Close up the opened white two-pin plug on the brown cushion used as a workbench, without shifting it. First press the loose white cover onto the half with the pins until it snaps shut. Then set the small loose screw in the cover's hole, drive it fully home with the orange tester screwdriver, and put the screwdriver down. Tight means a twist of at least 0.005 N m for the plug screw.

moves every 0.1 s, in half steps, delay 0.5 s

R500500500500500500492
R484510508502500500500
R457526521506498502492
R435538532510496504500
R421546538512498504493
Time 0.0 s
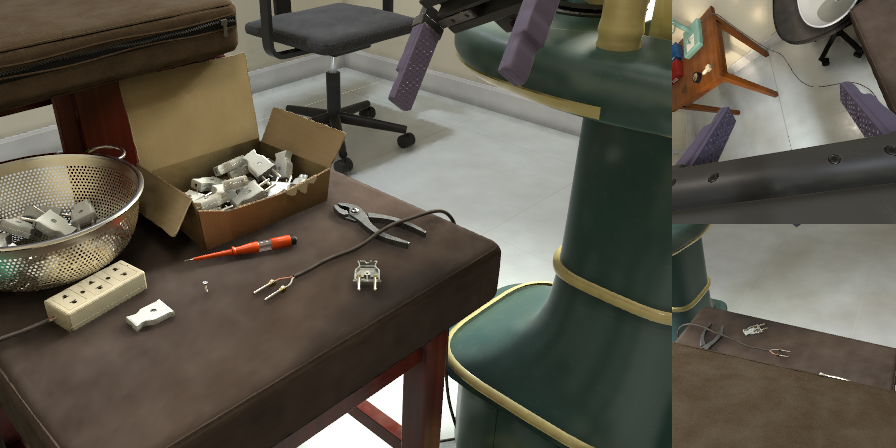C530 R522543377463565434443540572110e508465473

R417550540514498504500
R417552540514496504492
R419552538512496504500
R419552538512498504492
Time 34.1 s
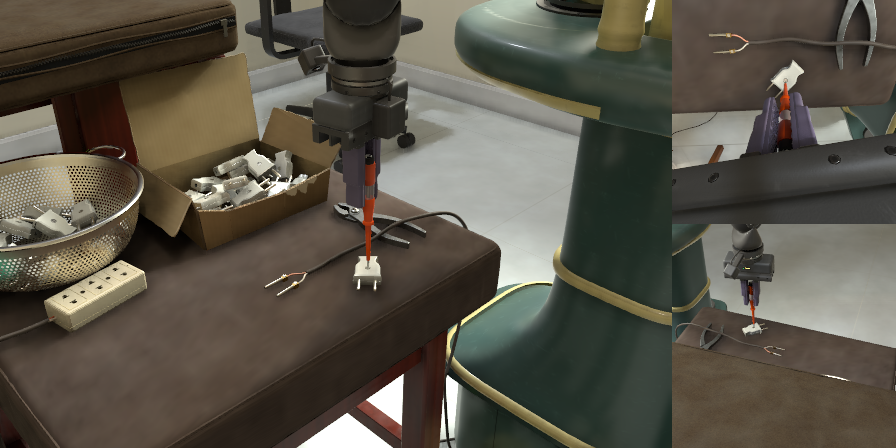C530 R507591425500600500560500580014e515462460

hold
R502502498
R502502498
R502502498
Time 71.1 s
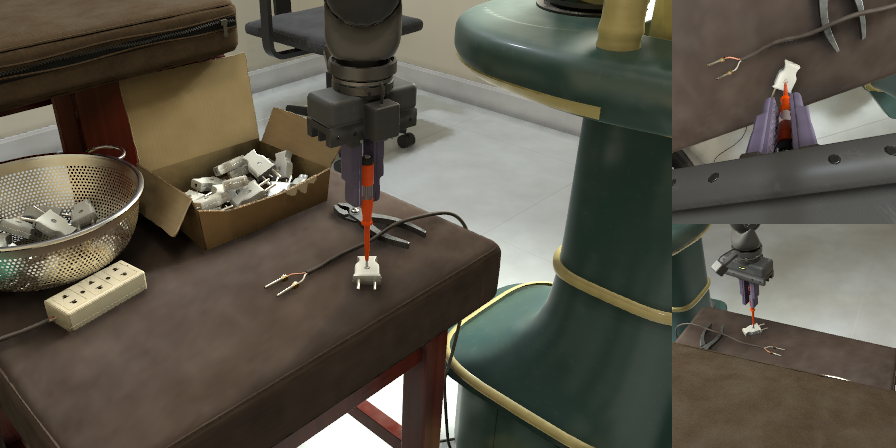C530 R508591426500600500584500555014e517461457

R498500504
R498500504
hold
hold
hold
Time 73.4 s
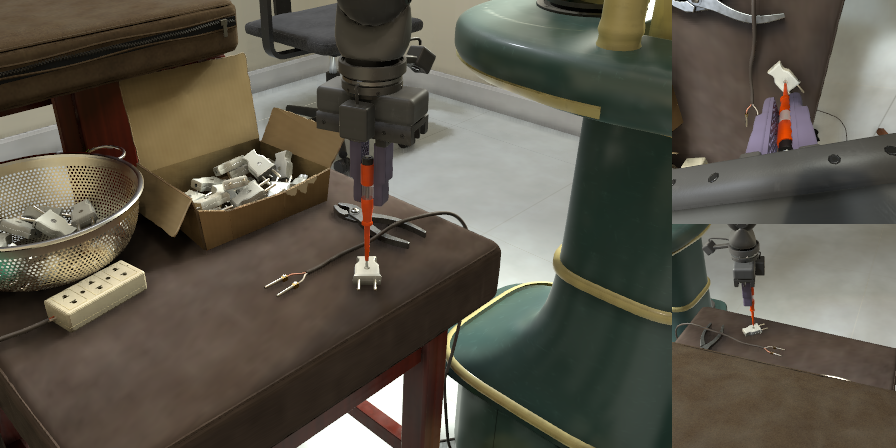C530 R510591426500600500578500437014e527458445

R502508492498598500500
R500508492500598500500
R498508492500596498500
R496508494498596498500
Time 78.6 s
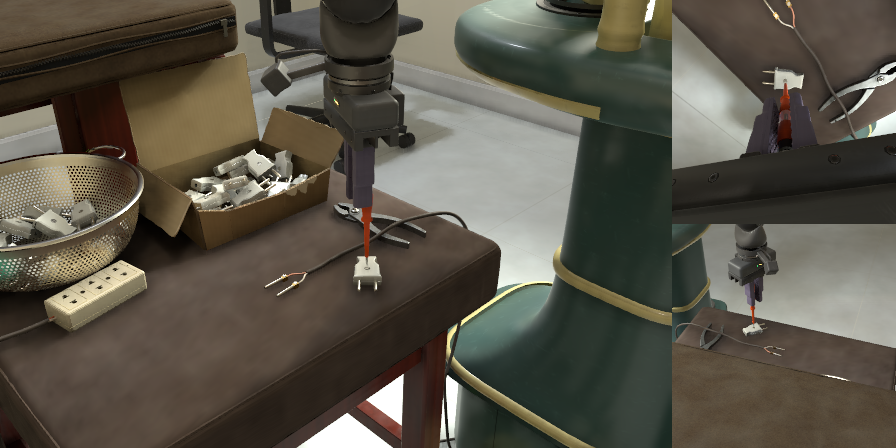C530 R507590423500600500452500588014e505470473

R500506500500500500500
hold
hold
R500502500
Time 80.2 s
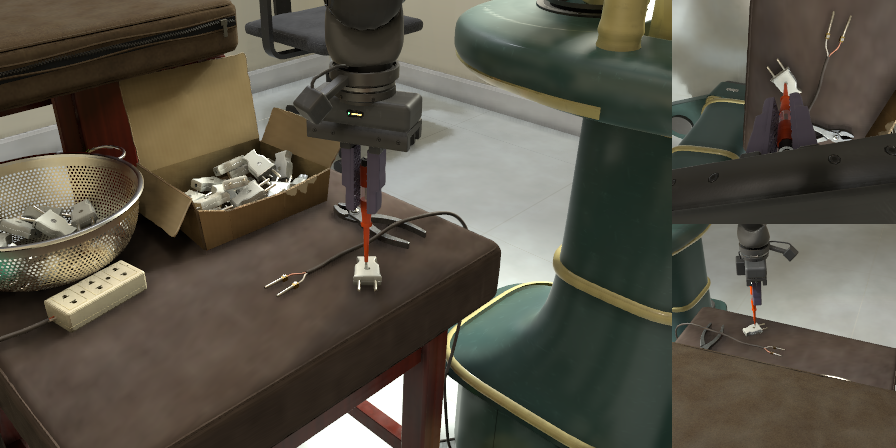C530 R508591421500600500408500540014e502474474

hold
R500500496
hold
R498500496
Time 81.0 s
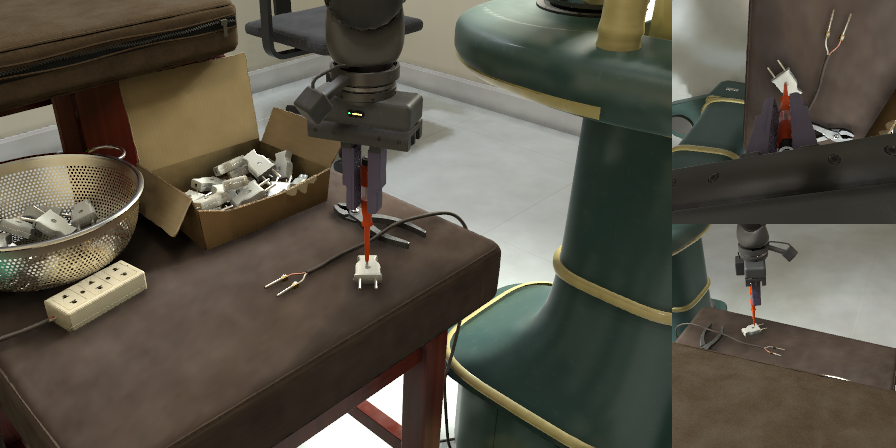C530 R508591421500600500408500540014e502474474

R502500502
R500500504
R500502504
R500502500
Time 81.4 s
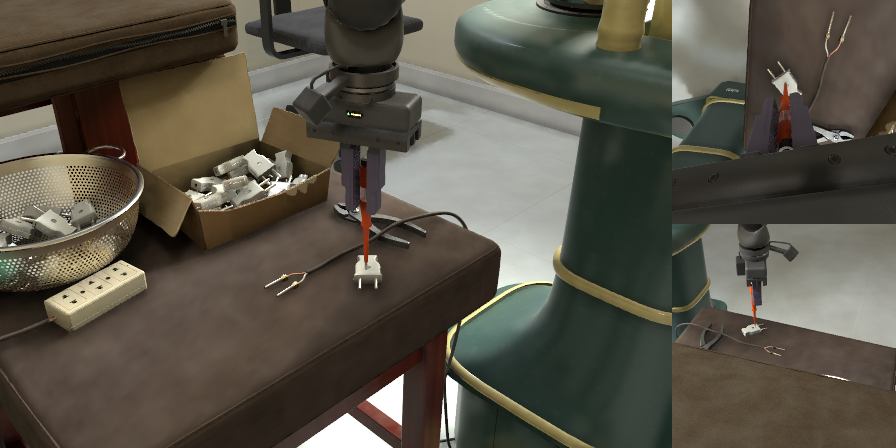C530 R508591421500600500408500540014e502474474

hold
R500504498
hold
hold
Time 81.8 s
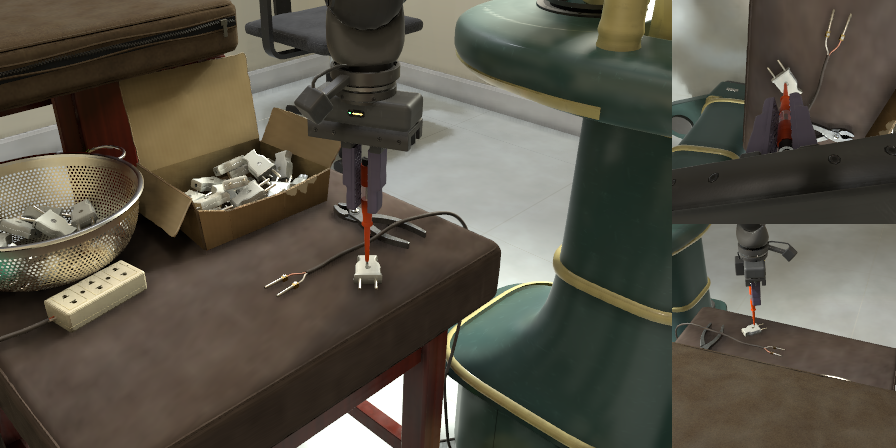C530 R508591422500600499408500540014e502474474

R500500500
R500496500
R502496504500504500500
R502498508500506500500
R502500508500504500500
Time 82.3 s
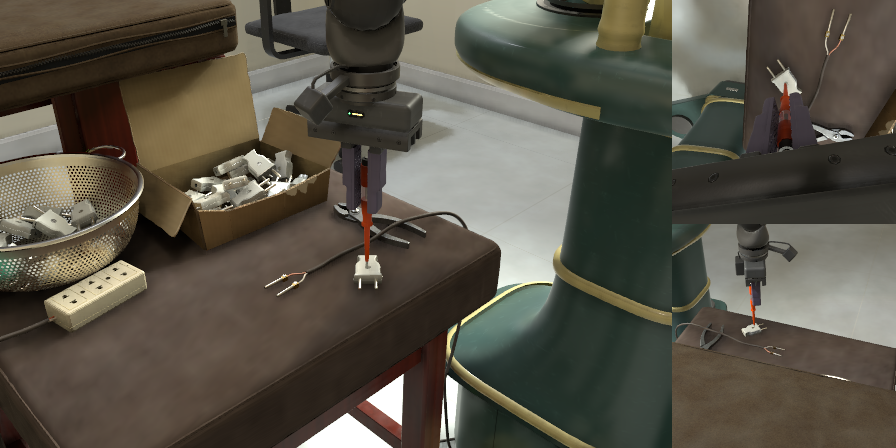C530 R508591421500600500408500540014e502474474

R500502504500502500500
hold
R500500498
R498500496
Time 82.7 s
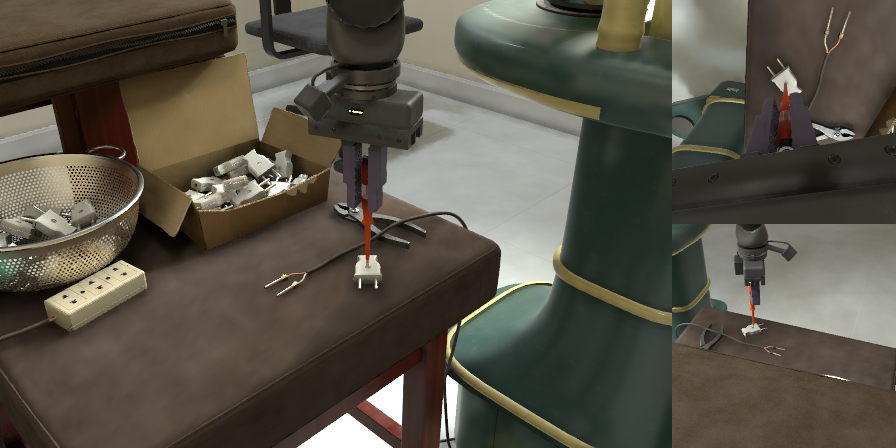C530 R508591422500600500409500542014e502473475

hold
hold
R500500498
hold
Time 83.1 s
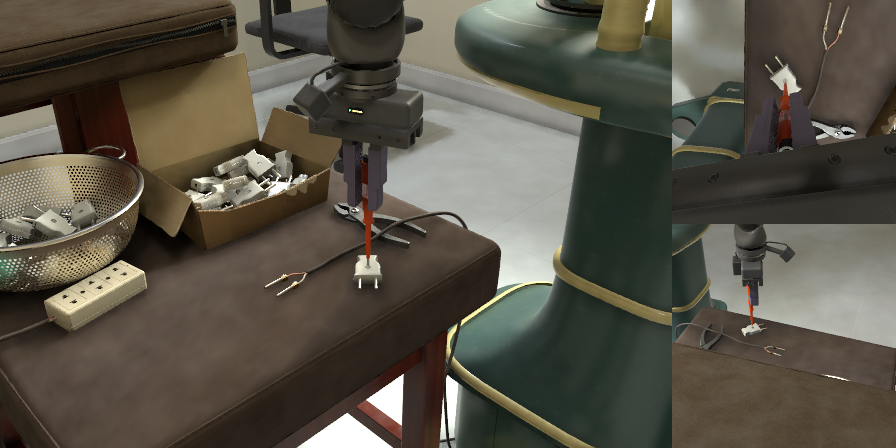C530 R508591423500600500410500543014e502473475

R500500500
R502500502
R502500504
hold
R500500502
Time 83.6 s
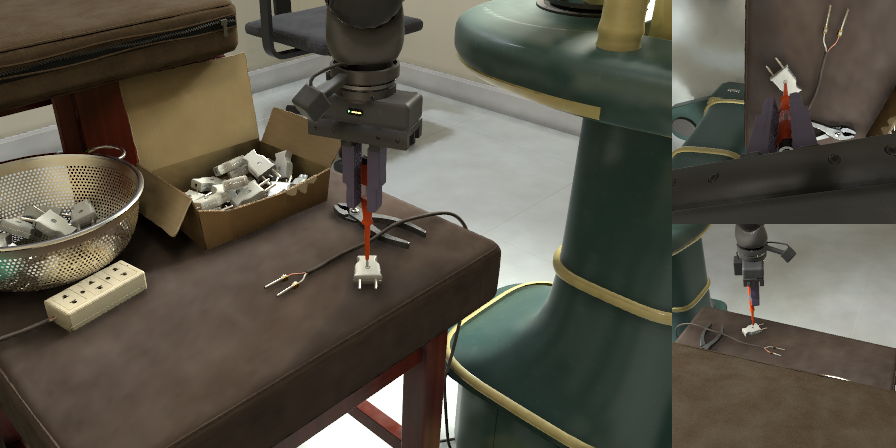C530 R508591422500600500410500543014e502474474

hold
R500500500
R500500498
hold
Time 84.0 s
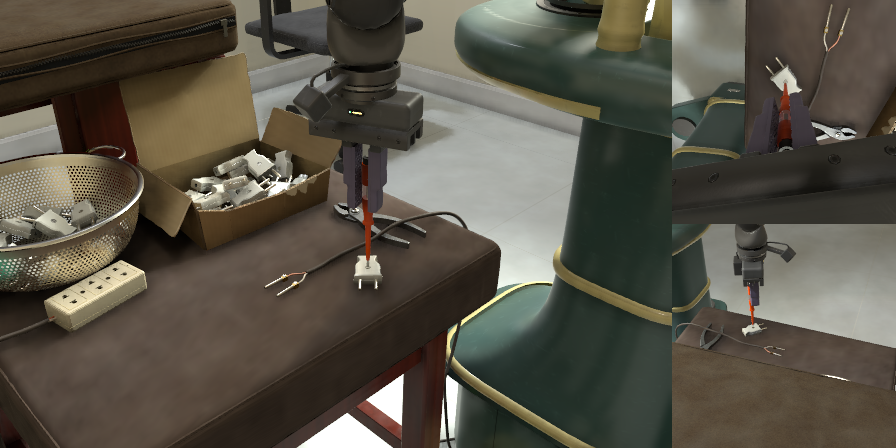C530 R508591423500600500410500543014e502474475

R498500496
hold
hold
R502502502
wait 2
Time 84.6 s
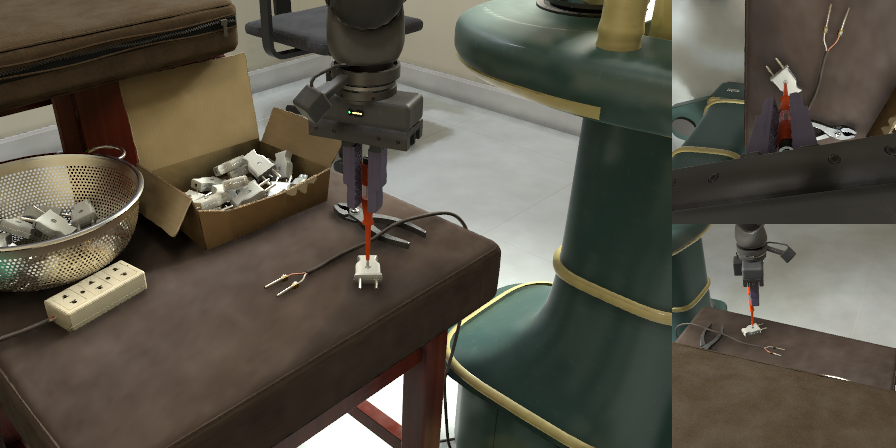C530 R508591422500600500410500543014e502474474

R500504500
hold
hold
R500506502500516500500
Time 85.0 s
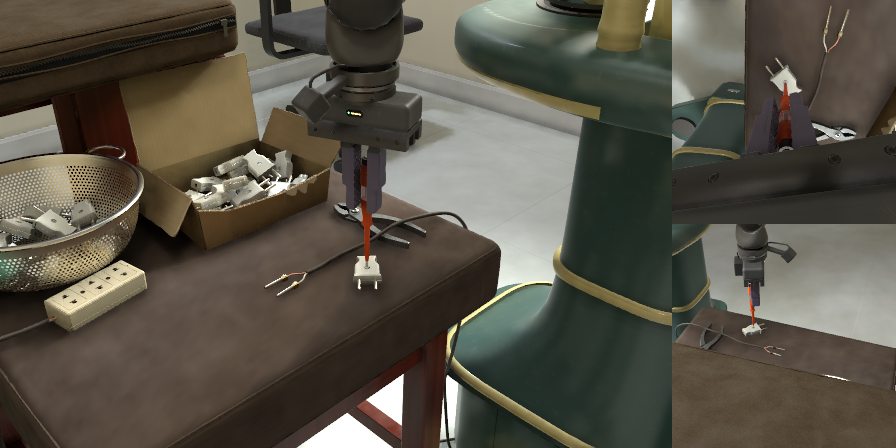C530 R508591422500600500410500543014e502474474

R498508502500536500500
R496510504500564500500
R494510506500588500500
R494510508500600500500
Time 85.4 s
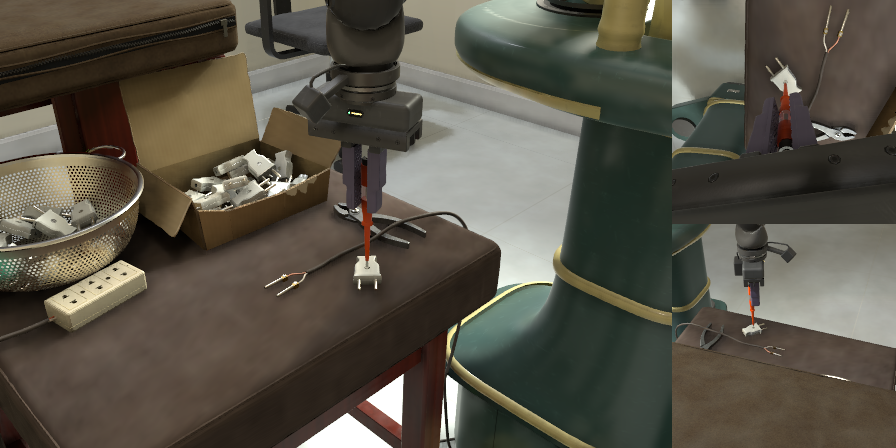C530 R508591422500600500410500543014e502474474

R496510510500604500500
R498510512500604500500
R500510512500604500500
R502510510500604500500
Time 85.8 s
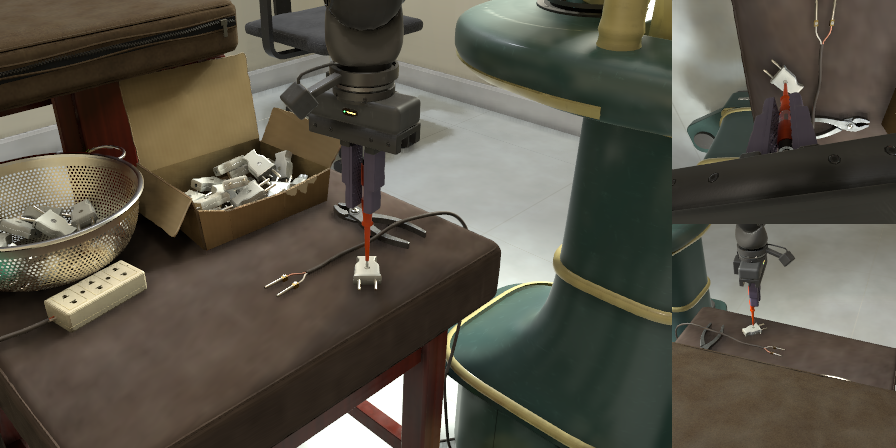C530 R507591423500600500431500572014e504471472

R504508510502604500500
R504508510502604498500
R506508508500602498500
R508508508502604500500
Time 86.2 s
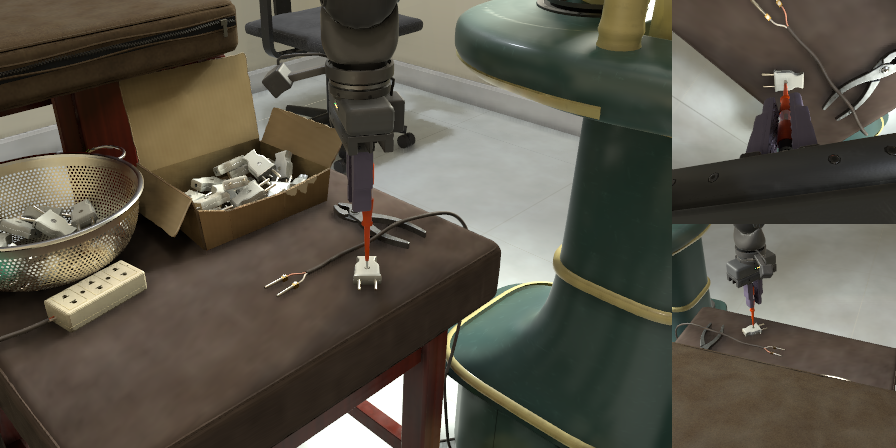C530 R507591424500600499501501600014e508467468

R510508506502604500500
R510508504502604498500
R510508502502604498500
R510508500502604498500
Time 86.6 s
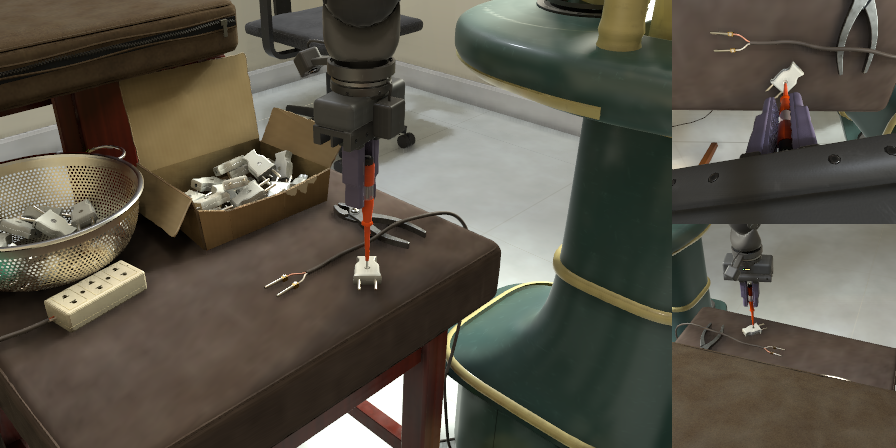C530 R507591426500600499571501571014e514462462

R510508498502602498500
R510508498500602498500
R510508496500604498500
R508508494500604498500
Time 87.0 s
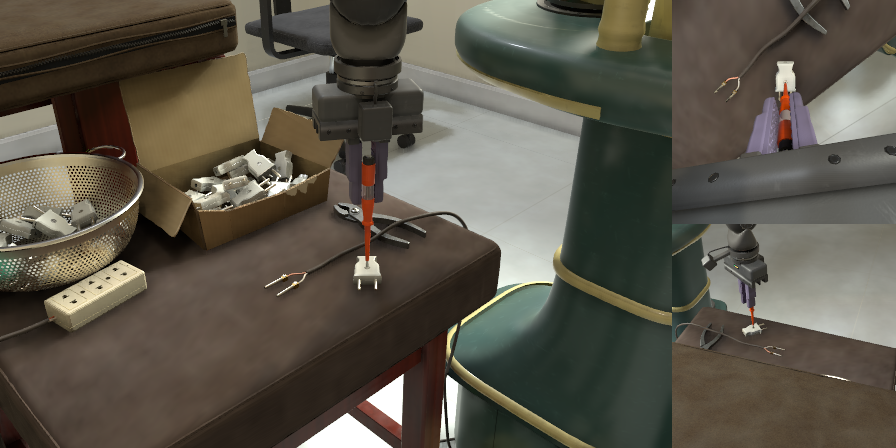C530 R509591427500600499600500501014e520459453

R506508492500604498500
R504508492500604496500
R502508492500604496500
R502508492500602498500
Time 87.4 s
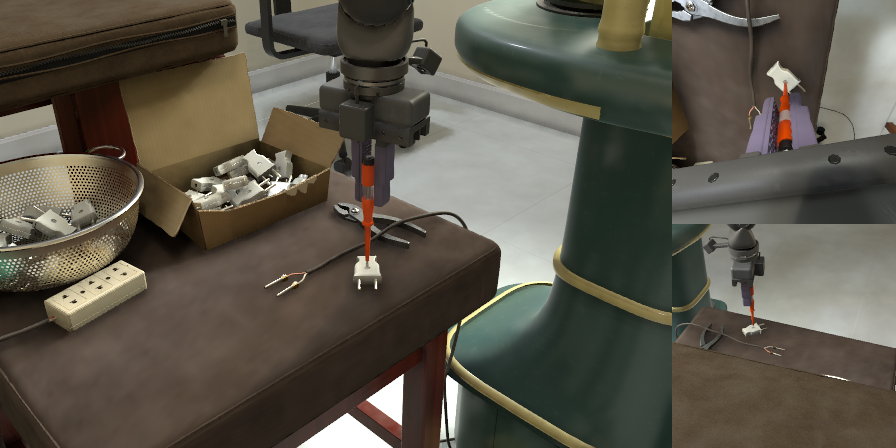C530 R511591426499600499572500431014e526458447

R500508492500604498500
R498508492498604498500
R496508494498604498500
R496508494500602498500e507510480
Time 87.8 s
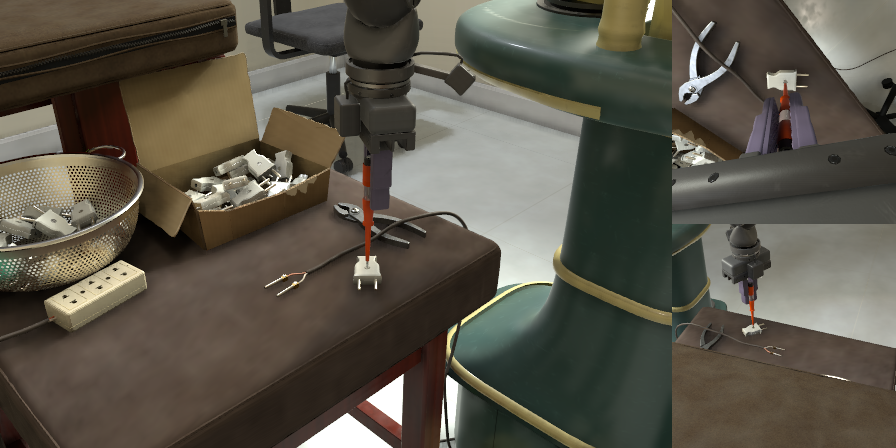C530 R511591425500600500503500400014e530458441

R494508496500604498500e507510480
R494508498498604500500e509510478
R494508500498604500500e511510476
R492508500500602500500e513512474
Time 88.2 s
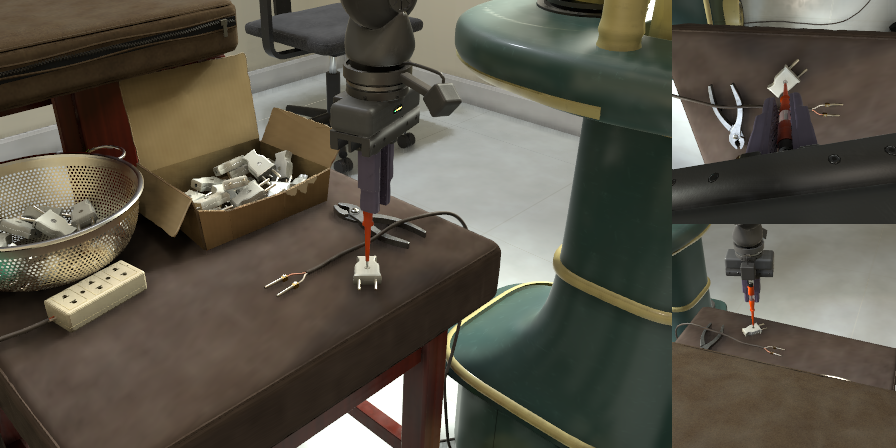C530 R511591423500600500432500427014e533459436

R492508502500596498500
R496508502500560500500
R500508500500522500500
hold
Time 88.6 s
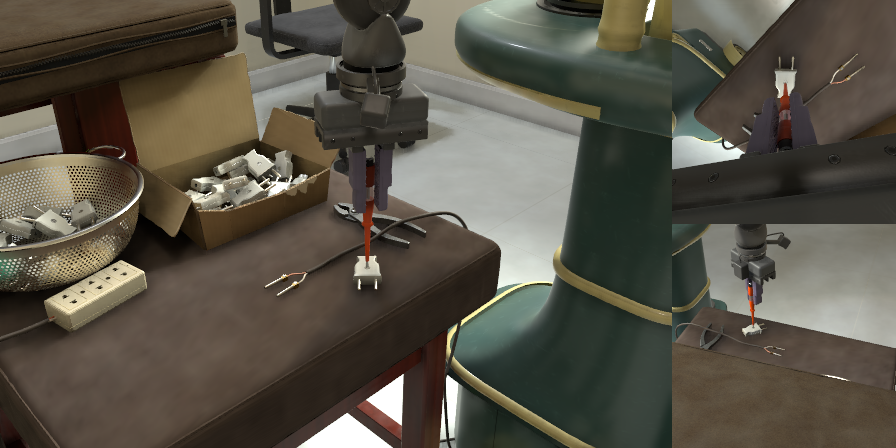C530 R509591422500600500400500496014e537460432

hold
R502504500500496500500
R502500500500494500500
R500494500500494500500
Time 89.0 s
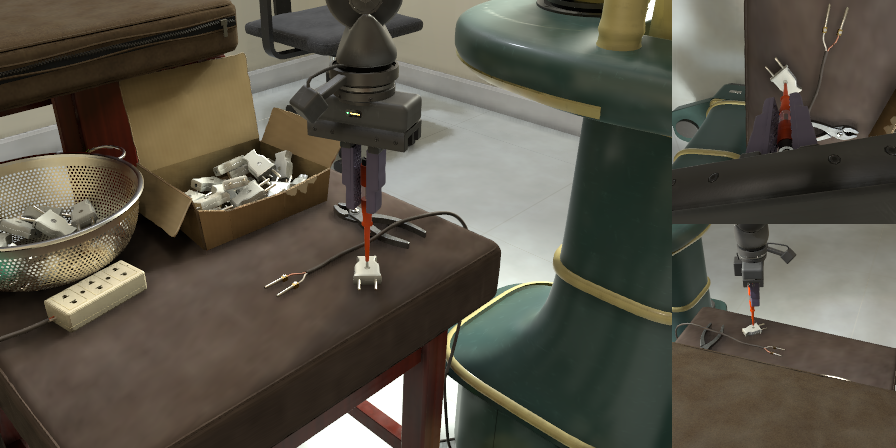C530 R508591422500600500413500549014e539461429

R500490500500490500500
R504492498500456500500
R508496498500416500500
R510498500500398500500
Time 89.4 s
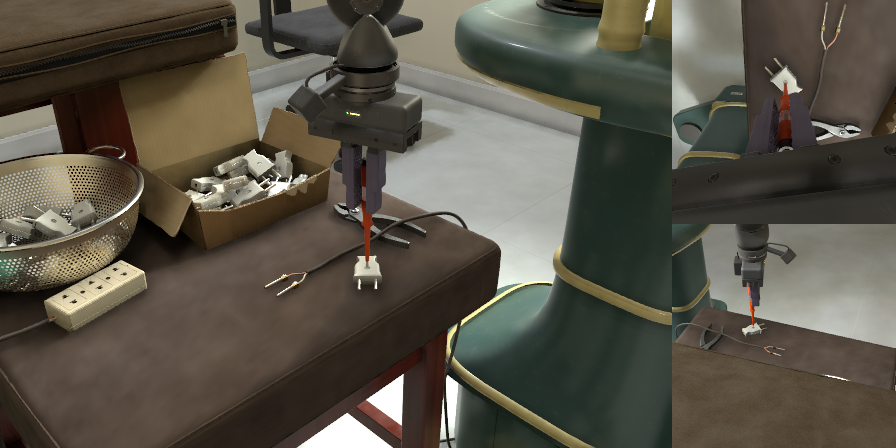C530 R508591422500600500412500548014e539461429

R510498502500396500500
R510500502500396500500
R508500504500394500500
R508500506500394500500
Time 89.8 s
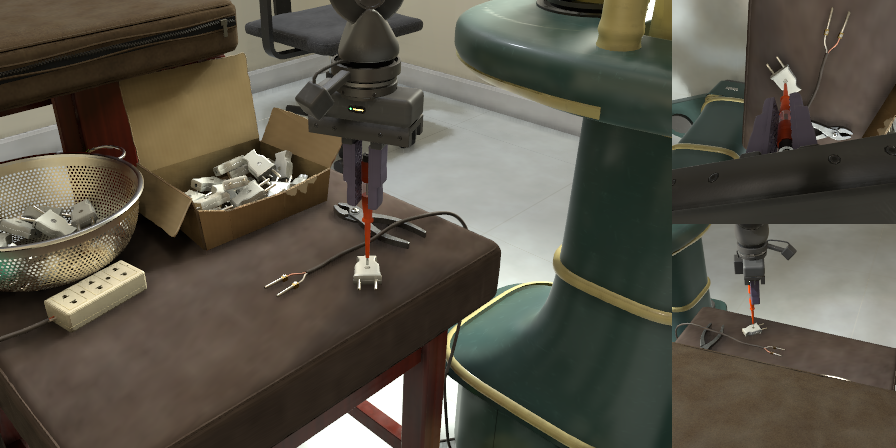C530 R508590422500600500403500525014e538459431

R506500508500396500500
R504500508502396500500
R502500508502396500500
R502500510500396500500
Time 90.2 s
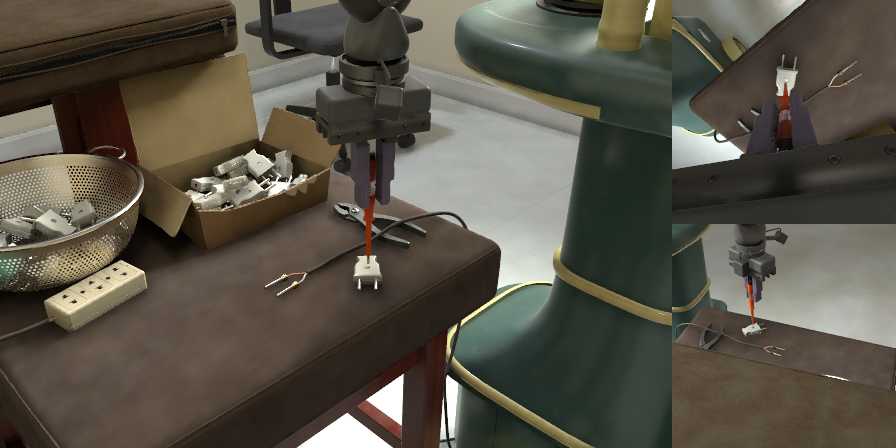C530 R511590422500600500415500448014e534457437

R500500510500394500500
R496500510500396500500
R496500508500396500500
R494500508500396502500
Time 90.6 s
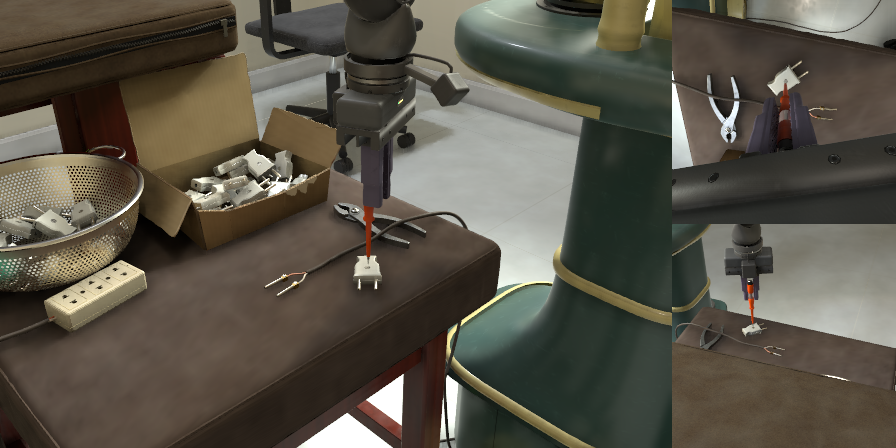C530 R512590424500600500478500402014e531457442

R492500506500394502500
R492500504502396500500
R490498502502396500500
R490498500500396500500
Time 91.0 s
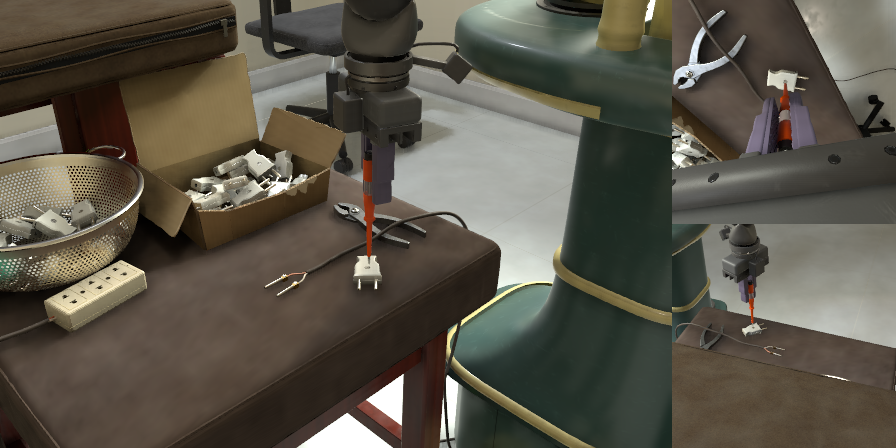C530 R511590426501600500555500416014e526457448

R490500500500396500500
R492500498500394500500
R492500494500394502500
R494500494500396502500
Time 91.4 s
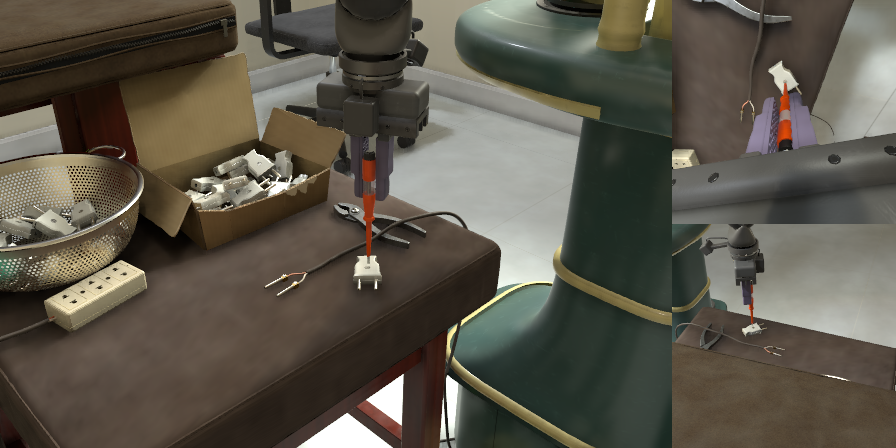C530 R510590427500600500598500482014e521458455

R494500492500396500500
R496500492500394500500
R498500492500394500500
R502500490500396500500
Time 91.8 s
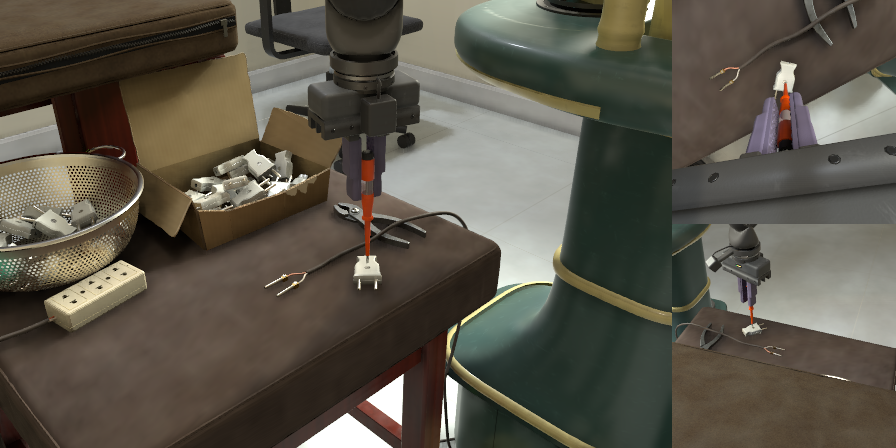C530 R508590427500600500581500558014e514462463

R502500490500396500500
R504500492500394500500
R504500492500402500500
R502504496500440500500e486520512
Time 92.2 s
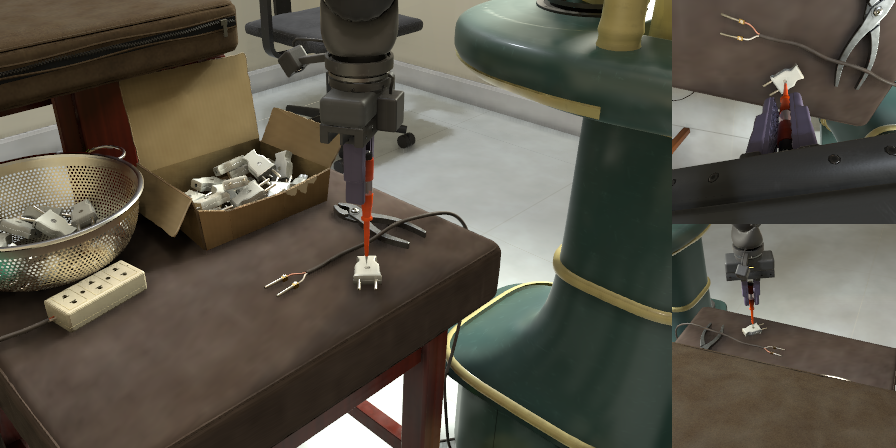C530 R507590425500600500515500599014e508467470

R502508498500478500500
R500508500
R500506500
hold
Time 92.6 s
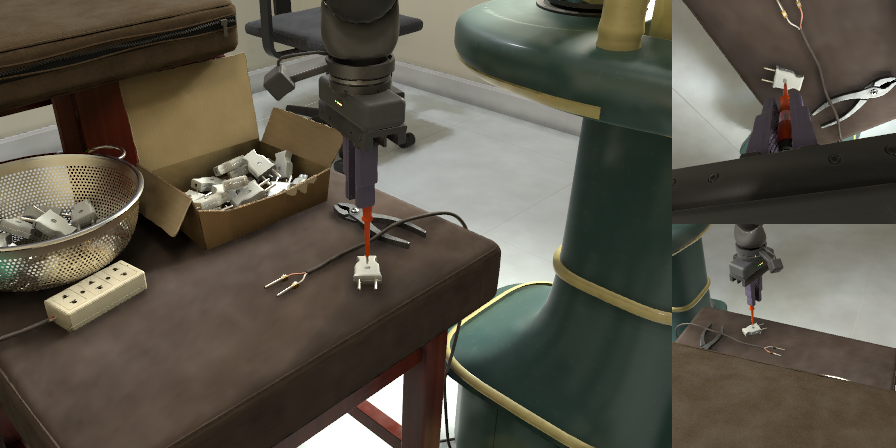C530 R507590423500600500440500580014e504471474

hold
R500502500
R500498500500496502500
R500498496500472502500
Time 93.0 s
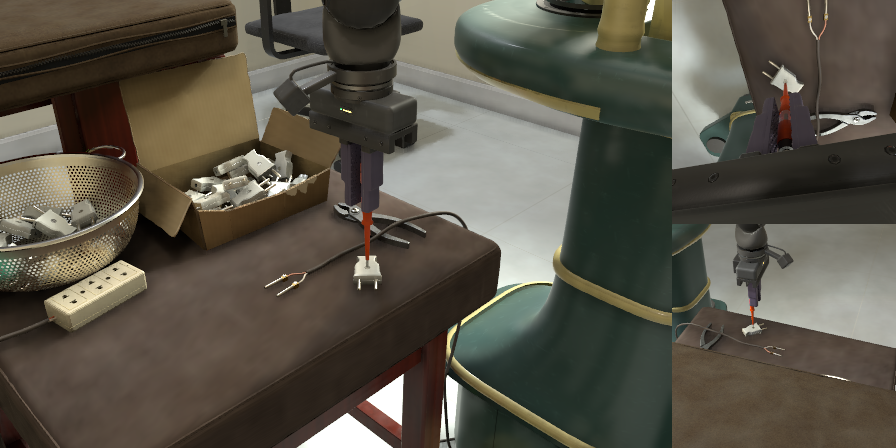C530 R507591423500600500426500568014e503473474

R502500492500450500500
R502502494500462500500
hold
hold
R500500502
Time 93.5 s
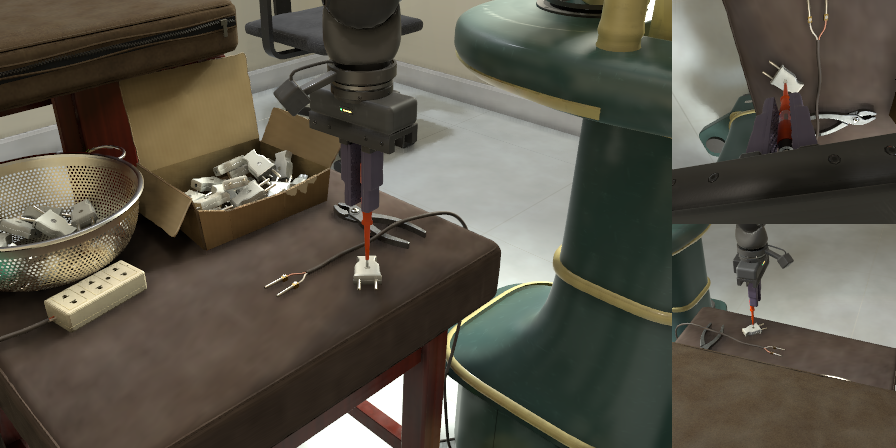C530 R507591422499600500423500564014e503473474

hold
R502500504
hold
R502500502
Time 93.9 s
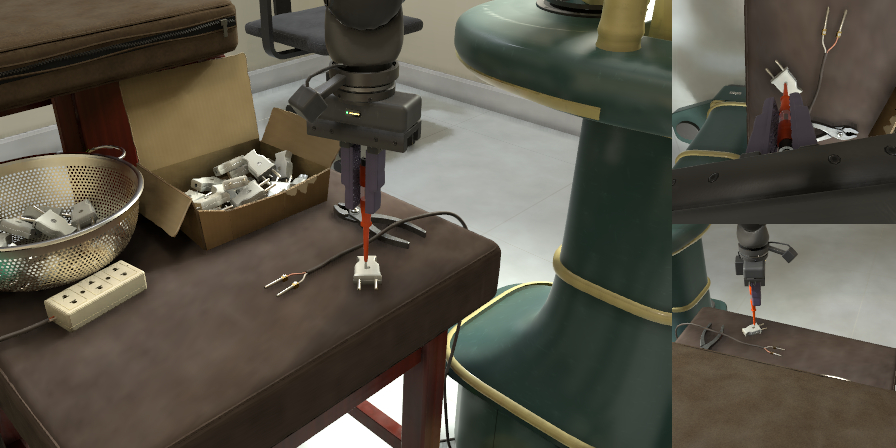C530 R508591421499600500411500546014e502475475

hold
R500502498
hold
hold
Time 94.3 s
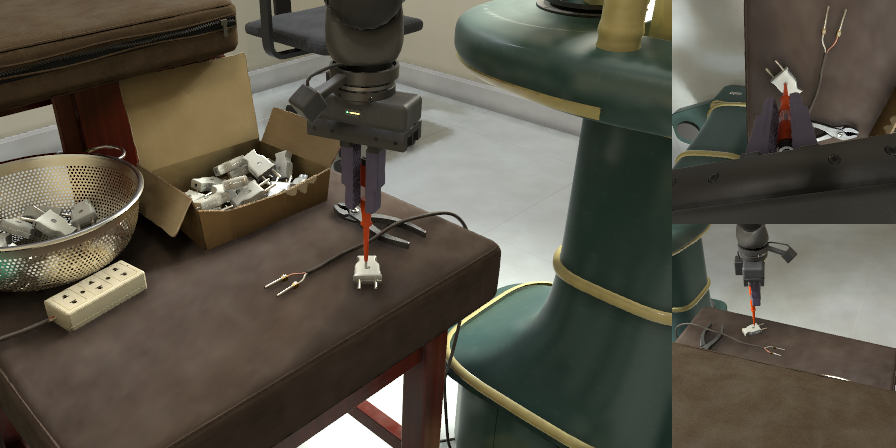C530 R508591422499600500411500546014e502474475

R498502496
hold
hold
R500502500
hold
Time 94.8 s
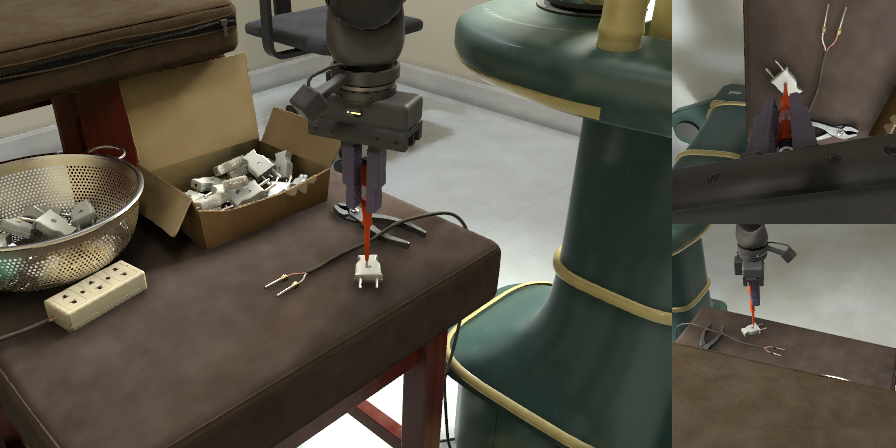C530 R508591422500600500411500546014e502474475

R500502502
R502502504
hold
hold
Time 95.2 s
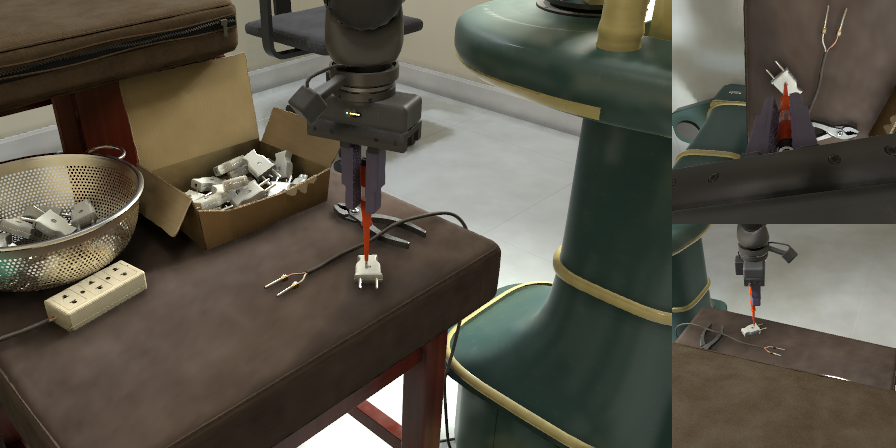C530 R508591422500600500411500546014e502475475

R500504500502500498500
hold
R500506500
hold
